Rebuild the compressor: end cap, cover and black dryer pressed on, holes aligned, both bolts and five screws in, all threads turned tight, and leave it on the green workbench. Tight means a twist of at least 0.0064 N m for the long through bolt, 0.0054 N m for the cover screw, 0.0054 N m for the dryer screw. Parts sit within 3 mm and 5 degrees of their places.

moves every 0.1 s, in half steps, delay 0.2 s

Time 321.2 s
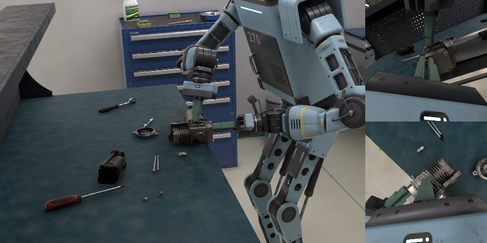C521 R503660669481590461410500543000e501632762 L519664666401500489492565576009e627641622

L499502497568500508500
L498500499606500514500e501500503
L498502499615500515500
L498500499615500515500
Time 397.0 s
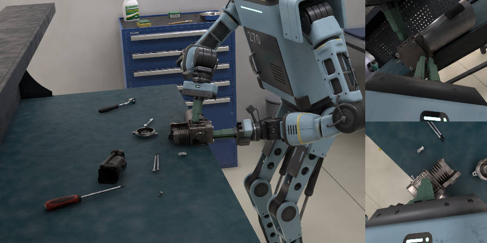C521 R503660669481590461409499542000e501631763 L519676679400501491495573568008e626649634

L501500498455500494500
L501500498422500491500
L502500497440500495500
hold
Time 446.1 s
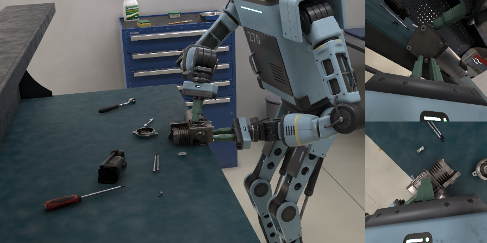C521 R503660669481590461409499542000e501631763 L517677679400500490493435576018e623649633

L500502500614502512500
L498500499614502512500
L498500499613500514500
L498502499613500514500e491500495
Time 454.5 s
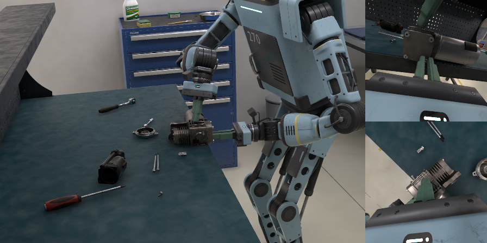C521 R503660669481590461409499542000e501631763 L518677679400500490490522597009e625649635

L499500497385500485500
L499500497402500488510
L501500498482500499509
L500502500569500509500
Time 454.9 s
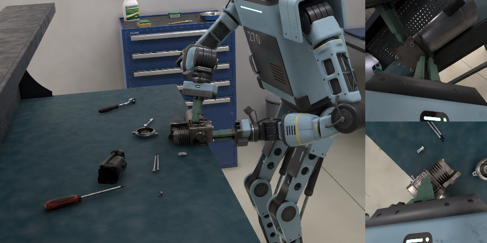C521 R503660669481590461409499542000e501631763 L517677678400500490495587549011e625649635

L500502500607500512500
L498502499614500512500
L498502499616500513500e492500490
L498500499615500515500
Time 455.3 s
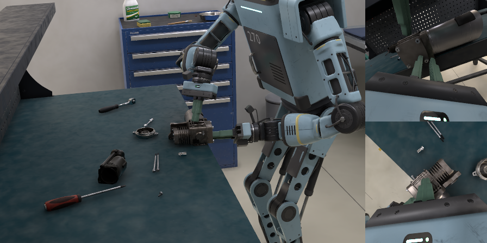C521 R503660669481590461409499542000e501631763 L518677678400500490491538592018e625649635

L498500499613500514500
L500500500613500514500
L500502500613500514500
L498502499616500513500e491498492
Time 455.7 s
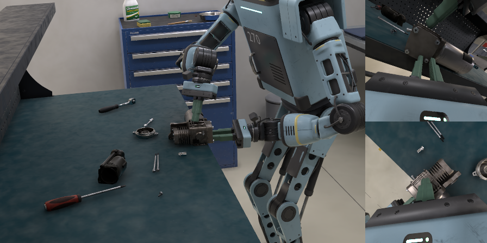C521 R503660669481590461409499542000e501631763 L517677678400500490491463592018e624649634

L498500499616500513500
L498500499613500514500
L500502500613500514500
L498502499615500515500
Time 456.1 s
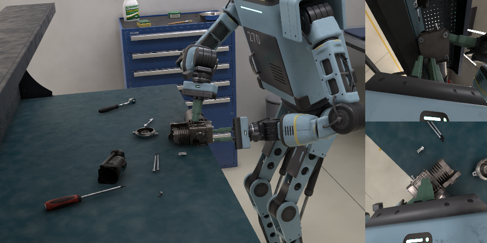C521 R503660669481590461409499542000e501631763 L518677678400500490498402521018e623649633

L498500499615500515500e492498493
L498500499614502512500
L501502498614502512500
L500502500613500514500
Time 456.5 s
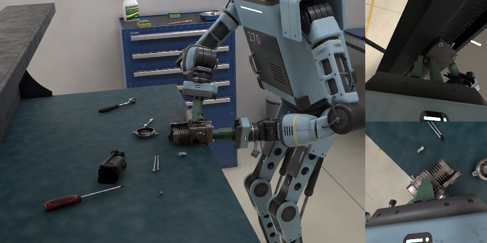C521 R503660669481590461409499542000e501631763 L517677678401499490506415447018e622649632

L498500499613500514500
L498500499616500513500
L498500499616500513500e494498494
L500500500607500512500
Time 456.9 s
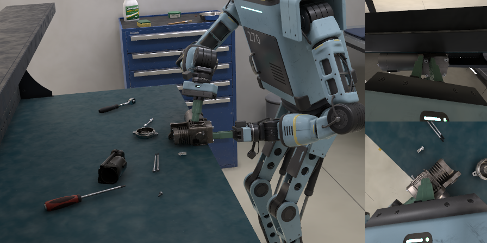C521 R503660669481590461409499542000e501631763 L518677678400500490510497401018e622649632

L499500497565500508500
hold
L498502499
L498502499500500500500
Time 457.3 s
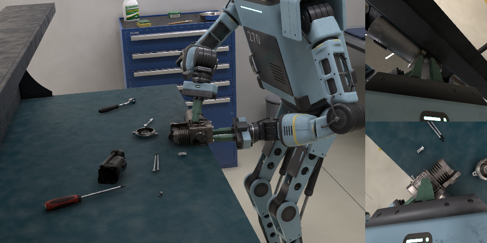C521 R503660669481590461409499542000e501631763 L518677678400500490509546412018e621649631

hold
hold
L500500500452500495482
L500500500403500486500
L498502499388500484500e501500498
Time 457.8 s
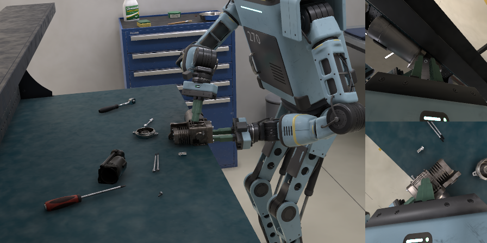C521 R503660669481590461409499542000e501631763 L518677678400500490509533406011e621649631

L498502499387500486500
L498502499387500486500
L498502499385500485500
L499502497385500485500
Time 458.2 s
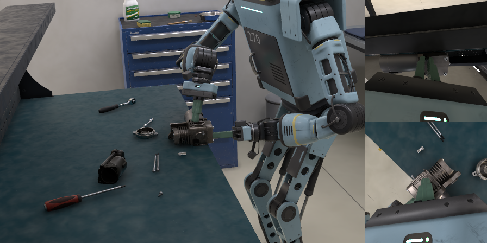C521 R503660669481590461409499542000e501631763 L518677679400500490509450414008e621649632

L499502497387500486500e500500500
L499502497387500486500
L499500497385500485500
L499500497387500486500
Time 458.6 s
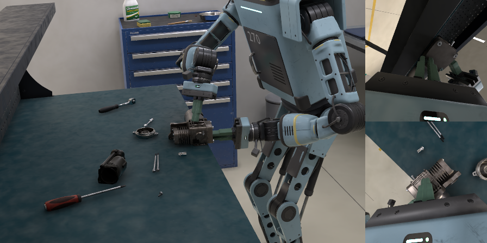C521 R503660669481590461409499542000e501631763 L518677679400500491501401483008e622649632

L499500497386500488500e501500503
L499500497386500488500
L499500497386500488500
R501524503 L499500497386500488500
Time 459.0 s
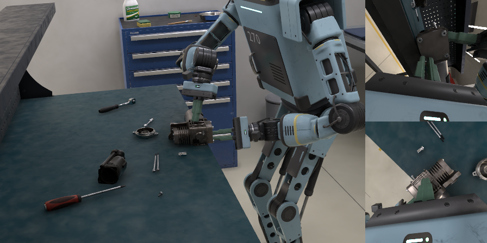C521 R503660669481590461409499542000e501631763 L517677679400500491494424564008e623649633

L499500497386498488500e501502503
L501500498387498486500
L501500498387500486500
L501500498385502485500
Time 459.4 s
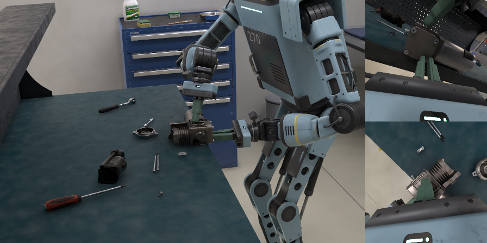C521 R503660669481590461409499542000e501631763 L517677679401500490490500599008e624649634

L500500500384500487500
L500500500386500488500e501502503
L500500500402500488510
L500500500483500497500
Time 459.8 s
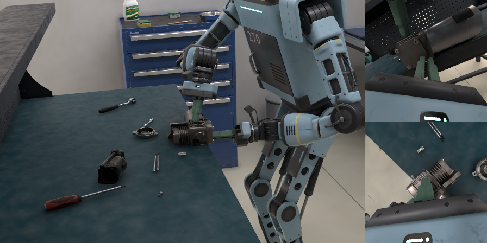C521 R503660669481590461409499542000e501631763 L517677678401500490494577563008e625650635

R501522503 L500500500569500509500
L499500497607500512500
L498502499613500514500
L498502499615500515500e490498489
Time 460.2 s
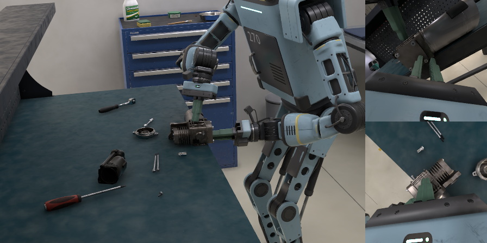C521 R503660669481590461409499542000e501631763 L518677679401500490492565576018e625650635

L498500499615500515500
L498500499613500514500
L500502500613500514500
L500500500614500512500
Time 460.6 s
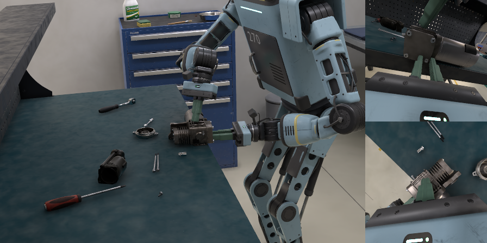C521 R503660669481590461409499542000e501631763 L517677678400500490491473596018e623649633

L498500499616500513500e495498492
L498502499615500515500
L498502499613500514500
L500500500614500512500
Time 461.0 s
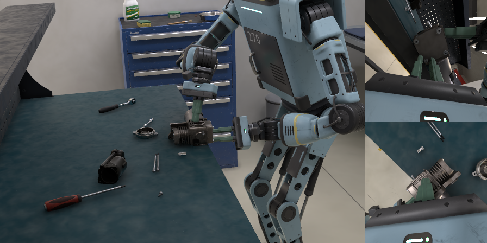C521 R503660669481590461409499542000e501631763 L517677679400500490496409541018e622649633

L499500497614500512500
L499502497613500514500e492498493
L498500499615500515500
L500500500616500513500
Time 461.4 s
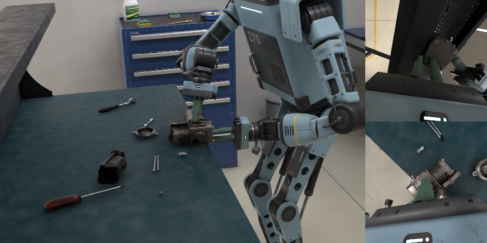C521 R503660669481590461409499542000e501631763 L518677678400500490504410457018e622649632

L500502500614500512500
L498502499613500514500
L498500499613500514500e493500496
L498500499614500512500
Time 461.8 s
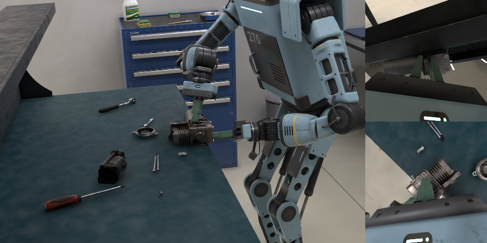C521 R503660669481590461409499542000e501631763 L518677678400500490509475404018e622649632

L498500499607500512500
L500502500567500509500
hold
L498500499503500499500
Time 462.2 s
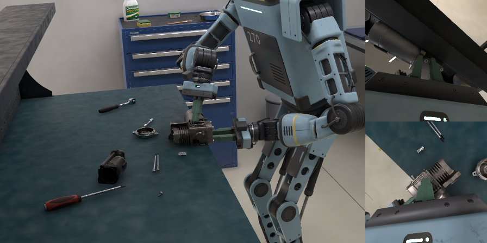C521 R503660669481590461409499542000e501631763 L517677678400500490509543410018e621649631

L498500499
hold
L501502498491500499481
L499502497452500495500
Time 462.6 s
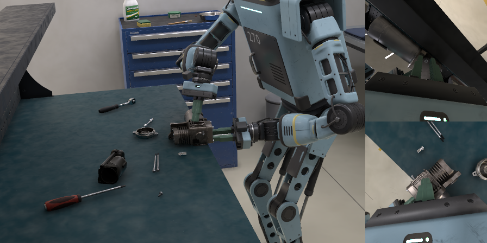C521 R503660669481590461409499542000e501631763 L518677679400500490509546412018e621649631

L498500499409500488500e498498499
L498500499390500485500
L498500499387500486500
L498502499387500486500
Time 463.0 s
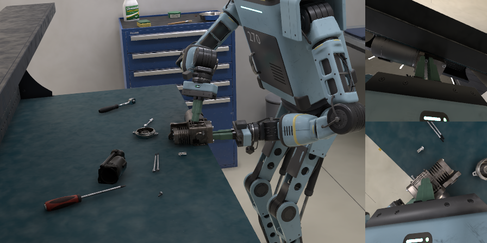C521 R503660669481590461409499542000e501631763 L518677679400500491509490401008e621648631

L499502497387500486500
L499500497387500486500e498500499
L499500497384500487500
L498500499384500487500
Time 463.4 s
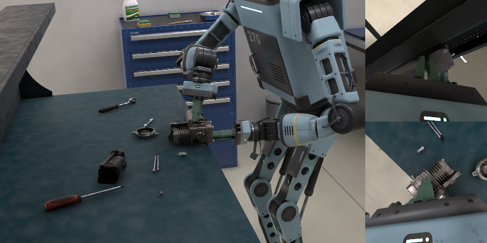C521 R503660669481590461409499542000e501631763 L518677679400500490505418443008e622649632

L498500499387500486500
L499500497387500486500
L499500497386500488500
L499500497386500488500e499502502
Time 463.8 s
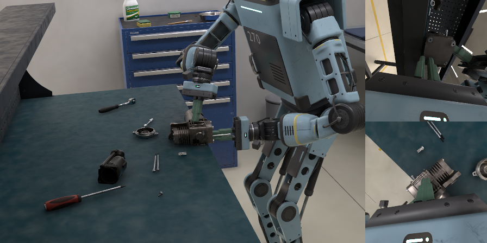C521 R503660669481590461409499542000e501631763 L518677679400501491498401516008e622649632

L499500497387500486500
L499500497387500486500
L499500497386500488500
L499500497386500488500e501500503
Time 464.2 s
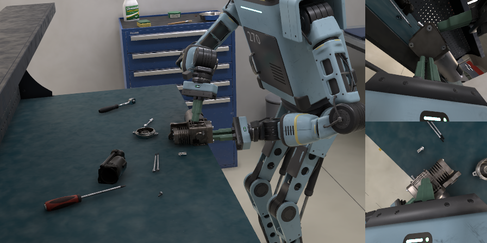C521 R503660669481590461409499542000e501631763 L518677679400501491491448585008e623649633

L501502498384500487500
L501502498384500487500
R501524503 L501502498387500486500
L501502498387500486500e502500501
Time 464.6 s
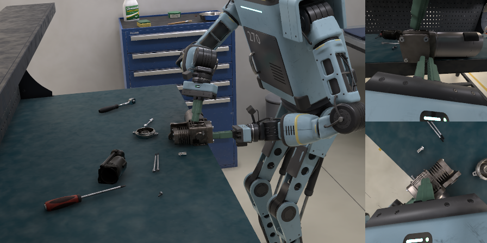C521 R503660669481590461409499542000e501631763 L517677679400500490491533594008e624649634

L501502498402500488510
L501502498481500496509
L500500500568500508500
L498500499607500512500
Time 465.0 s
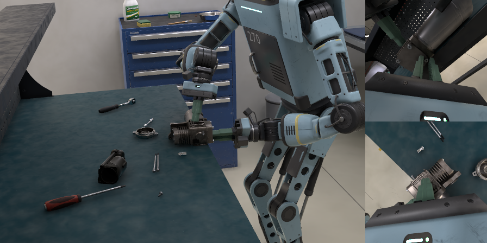C521 R503660669481590461409499542000e501631763 L518677678401500490495587549018e625649635

L498502499613500514500
L498502499615500515500e492500490
L498500499615500515500
L498500499613500514500
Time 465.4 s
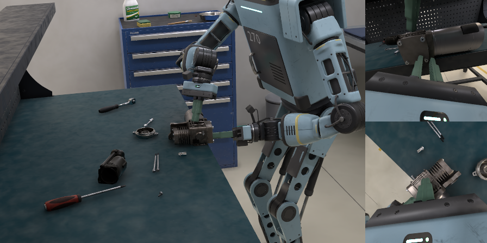C521 R503660669481590461409499542000e501631763 L518677678400500490490527596017e624649634

L500500500614500512500
R501522503 L500500500616500513500
L498502499615500515500e492498493
L498502499613500514500
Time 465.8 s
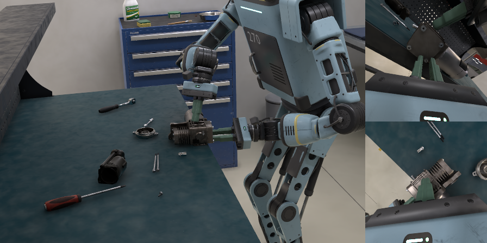C521 R503660669481590461409499542000e501631763 L518677678400500490492435575017e623649633

L498500499614500512500
L500500500616500513500
L498500499613500514500
L498502499613500514500e493500496
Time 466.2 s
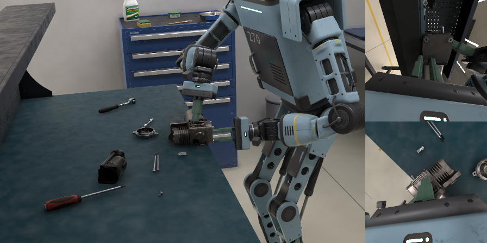C521 R503660669481590461409499542000e501631763 L518677679400500490499400510017e622649632

L498502499616500513500
L501502498614500512500
L500500500613500514500
L498500499613500514500e493500496
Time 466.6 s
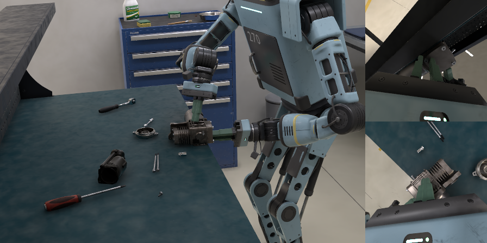C521 R503660669481590461409499542000e501631763 L518677678400500490507437423017e622649632

L498500499614500512500
L498500499616500513500
L500502500607500512500
L498502499565500508500
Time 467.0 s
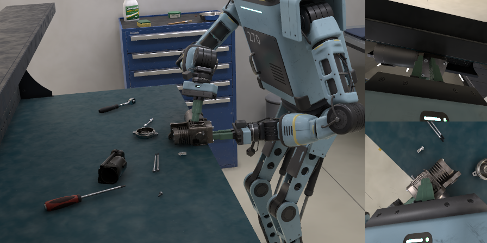C521 R503660669481590461409499542000e501631763 L518677678400500490510519402017e621649631

L499500497522500502500
hold
L498502499500500500500
hold
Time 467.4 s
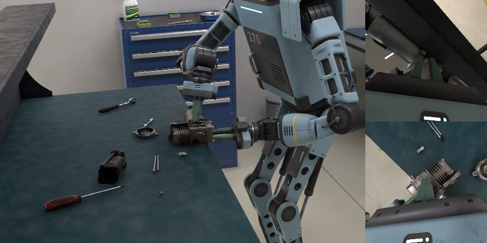C521 R503660669481590461409499542000e501631763 L518677678400501490509546412017e621649631

hold
L500500500452500495482e497500498
L500500500404500489500
L498500499387500486500
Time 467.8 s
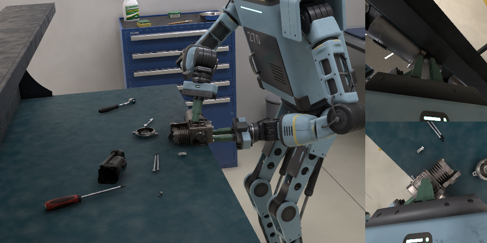C521 R503660669481590461409499542000e501631763 L518677678400500490509533406015e621649631

L498502499387500486500
L498502499387500486500
L498502499385498485500e499500502
L498502499385498485500
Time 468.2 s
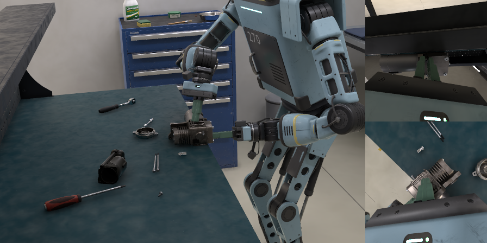C521 R503660669481590461409499542000e501631763 L518677679400500491509459409008e621649632

L498502499387500486500
L500500500387500486500
L500500500385500485500
L500500500385500485500
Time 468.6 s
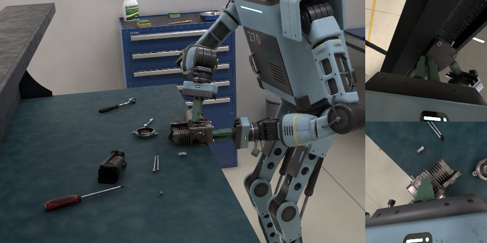C521 R503660669481590461409499542000e501631763 L517677679401500490502401483008e622649633

L500500500387500486500e500500500
L500500500387500486500
L500500500386502488500
L500500500386502488500
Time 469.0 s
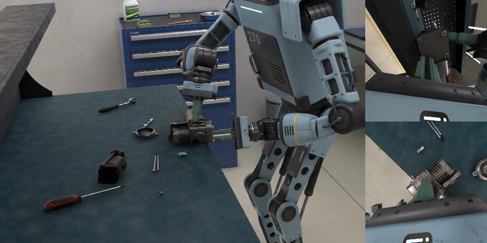C521 R503660669481590461409499542000e501631763 L517677679401500489493424564008e623649633

L500500500385500485500
L500500500385500485500
L500500500387500486500e501500498
L500500500387500486500
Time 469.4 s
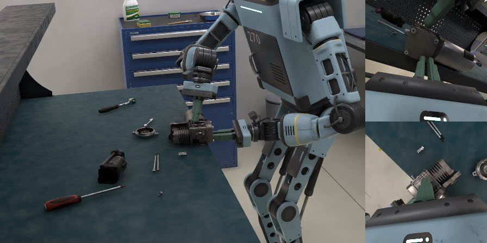C521 R503660669481590461409499542000e501631763 L517677679401500490490490599008e624649634

L500500500387502486500
L500500500385502485500
L500500500401500487510
L500500500482500499509
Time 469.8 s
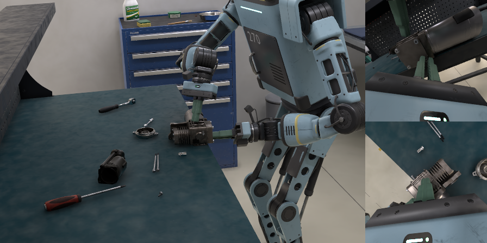C521 R503660669481590461409499542000e501631763 L517677678401500490494577563008e625650635

L501502498569500509500
L499502497607500512500e492498490
L498502499613500514500
L498500499615500515500
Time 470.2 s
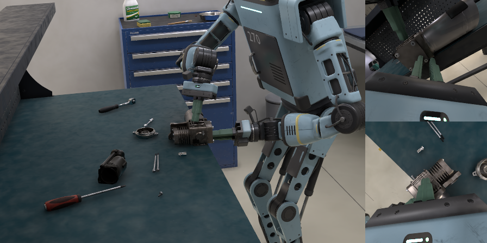C521 R503660669481590461409499542000e501631763 L518677679401500490492557582017e625649635

L498500499615500515500
L498500499613500514500
L499502497613500514500e493498491
L499502497615500515500
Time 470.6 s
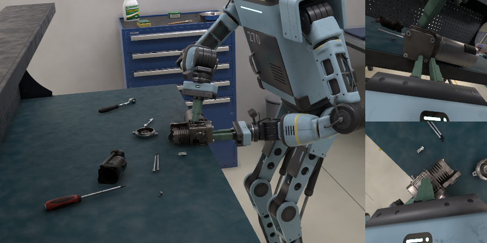C521 R503660669481590461409499542000e501631763 L517677679401500490490473596017e624649634

L498502499615500515500
L499500502614500512500
L500500500614500512500
L499502497613500514500e492498493
